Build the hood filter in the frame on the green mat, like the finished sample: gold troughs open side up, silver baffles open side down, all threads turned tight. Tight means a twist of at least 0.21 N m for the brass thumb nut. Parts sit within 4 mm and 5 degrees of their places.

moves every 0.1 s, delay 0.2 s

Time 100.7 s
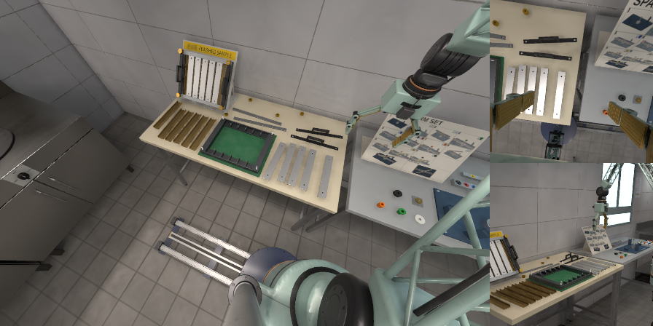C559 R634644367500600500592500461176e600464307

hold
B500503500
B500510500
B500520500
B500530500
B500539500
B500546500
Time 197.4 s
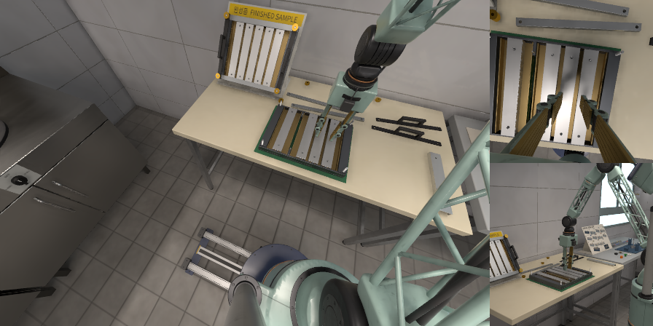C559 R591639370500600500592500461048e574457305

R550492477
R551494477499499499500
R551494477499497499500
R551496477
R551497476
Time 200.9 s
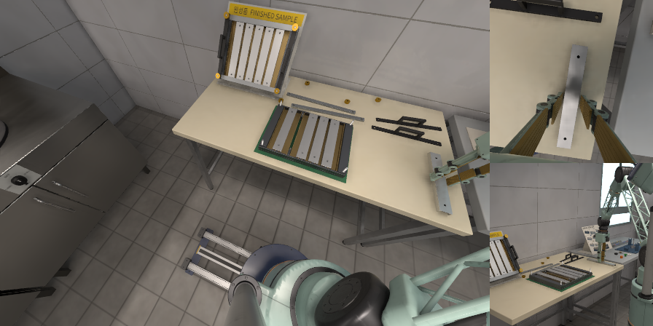C559 R695650323500600500593500463048e637470283

R500500500
hold
hold
hold
hold
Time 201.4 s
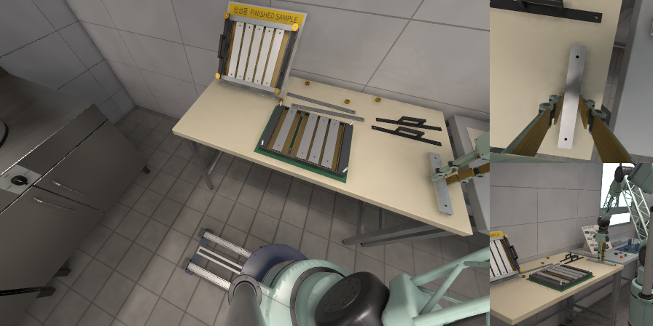C559 R695650323501600500593499463039e637470283

R495490502
R489481505
R474479511
R462485517
R453488521
R452488522
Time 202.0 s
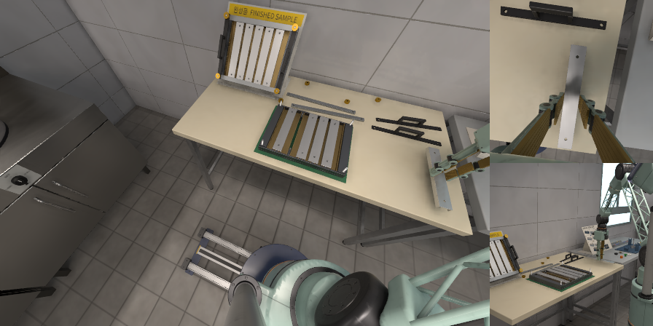C559 R684643328502600500593499463039e627464283

R451490522
R451491521500500503500
R451491522501501503500
R450491522501502503500
R450492522500502502500
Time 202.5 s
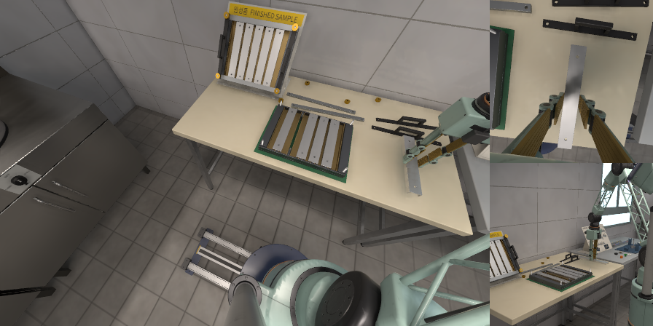C559 R658637339502600499593498462039e610458288

R451492522500501502500
R451491522
R451491522
R450492522
R450493522
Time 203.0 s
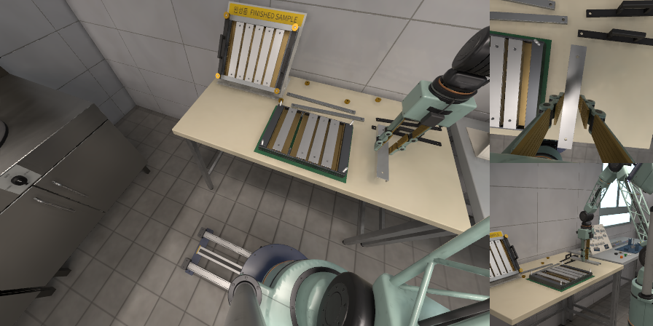C559 R632633351503600499592497461039e593454291

R450495522
R450498522
R450501523
R450502522
R450503522
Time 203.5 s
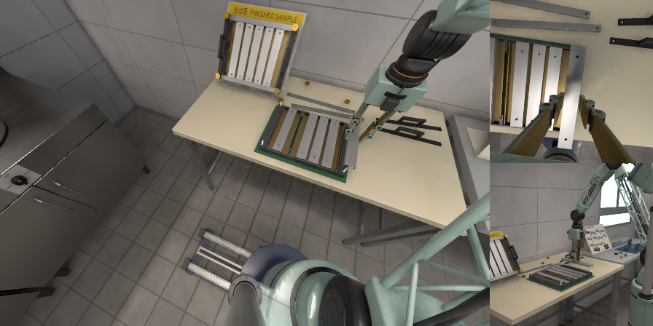C559 R605631363503600499592497461039e578453296

R450504522
R450505523
R451504523
R451504522
R453505521
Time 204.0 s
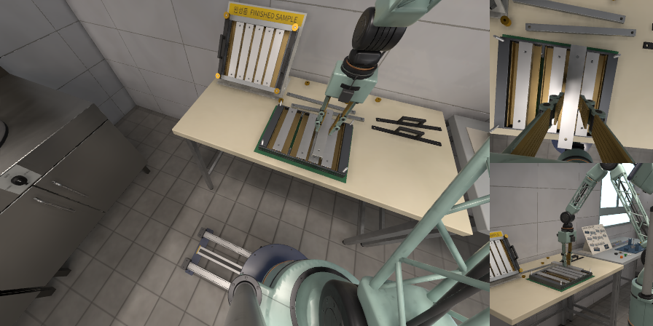C559 R578633375503600499592497461039e565455304

R461509518
R471513514
R484515508
R495514503
R500509501
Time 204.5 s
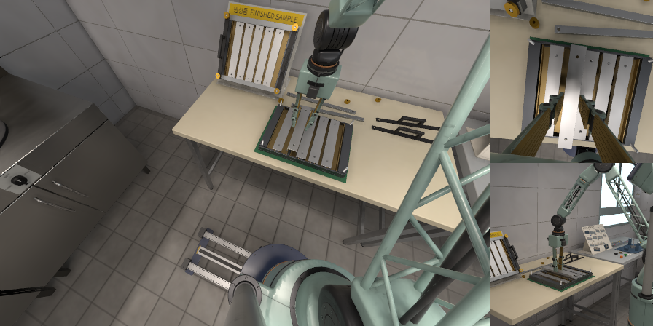C559 R560638383502600499592498461039e556460312

hold
hold
R500500500
hold
hold
hold
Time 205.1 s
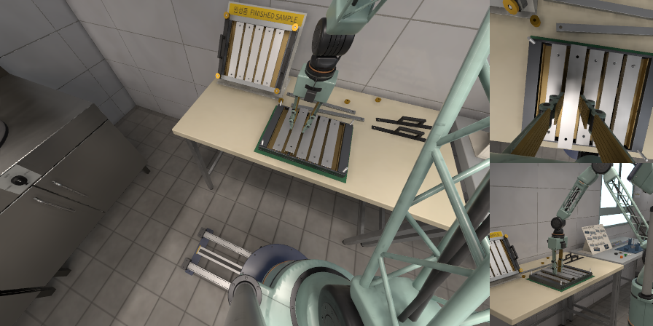C559 R560641383500600500592499461039e557461314

R501501500
R501503501
R500504501
R500505500
R500505500
R500505500500500500510
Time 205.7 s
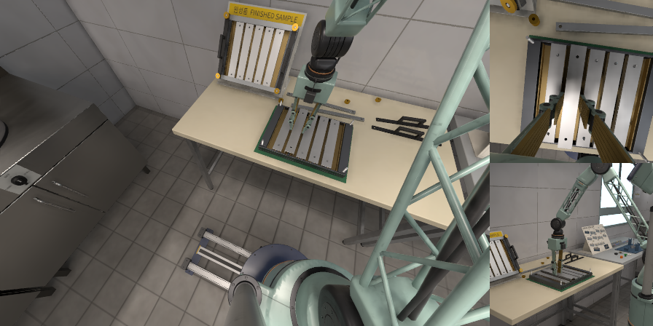C559 R560643384501600500592499461039e557462316

R500503500500500500508
hold
R500499500
hold
hold
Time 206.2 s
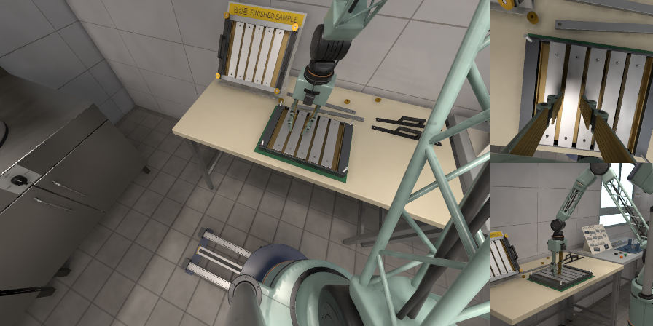C559 R560644384500600500592499461048e557462317

R504493504500504500500
R509485509500509500483
R518484516500518500500
R525490523500526500500
R530494529500531500500
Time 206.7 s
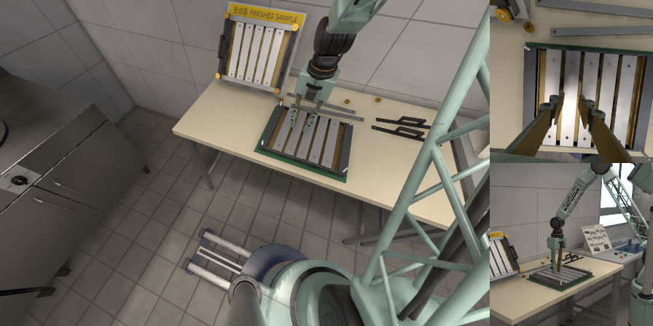C559 R564639387501600500585500448031e559461315

R532494531500533500500
R533496531501533500500
R533499531501533499500
R533501531501533499500
R532503531501533499500
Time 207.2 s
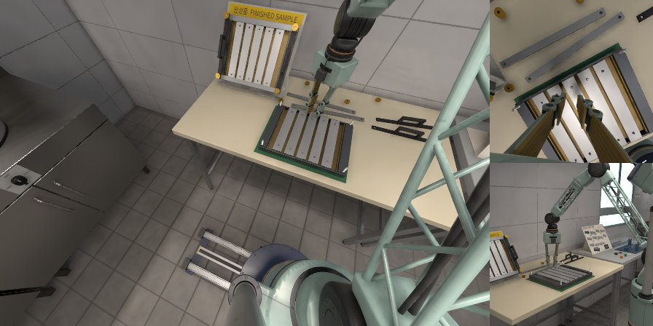C559 R581636403499600499540499408031e569467322

R531505530501532499500
R529506528501530498500
R526508524501526498500
R520510519502521499500
R512512512502513499500
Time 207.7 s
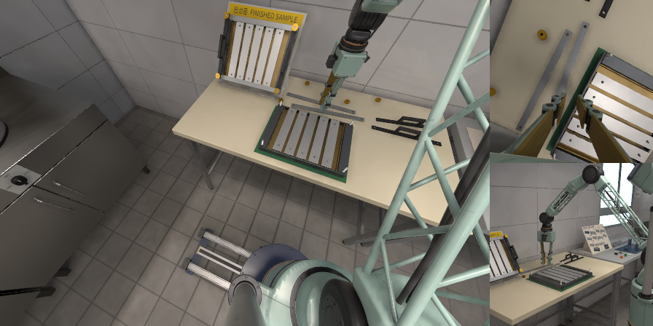C559 R597638419499600498483498401031e578477333

R507511507502507499500
R502507503
R501503500501500499500
hold
hold
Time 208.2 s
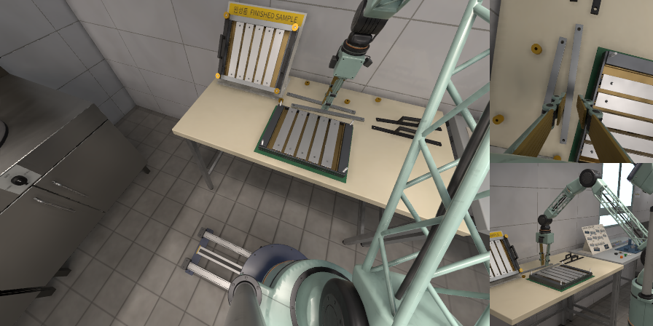C559 R601643422499600499470499405031e580481336

R500508503
R501516505
R501521504
R500517500
R500513500
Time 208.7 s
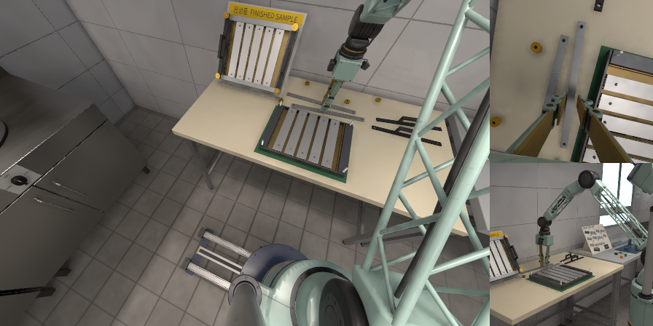C559 R601648424499600499470499404031e581484339

R500508500
R500503500
hold
hold
R500500500500500500478
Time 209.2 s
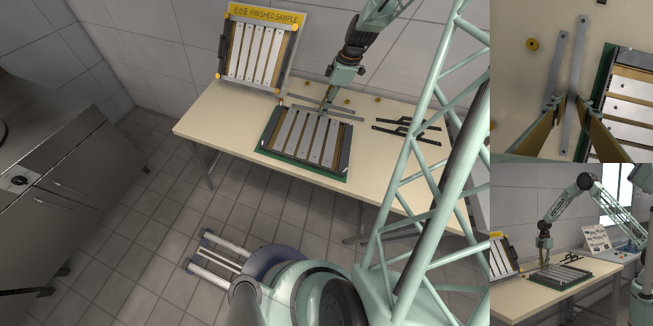C559 R601652424500600500470500404031e581486341

hold
hold
hold
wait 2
R498489496
R494478491
